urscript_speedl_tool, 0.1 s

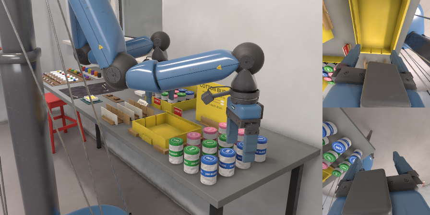R 195 350 711, 0 100 0, 16 0 -99, 94. L -6 366 1184, 0 100 0, -87 0 -49, 89. Base. Camera 511, 0 32 95, 100 1 0

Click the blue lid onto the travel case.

speedl(in_tool([0.000, 0.000, 0.000, 0.00, 0.00, 0.00]), a=5) # right
rq_move(0) # right
speedl(in_tool([0.000, 0.000, 0.000, 0.00, 0.00, 0.00]), a=5) # left
rq_move(13) # left
set_base([0.101, -0.190, -0.06])
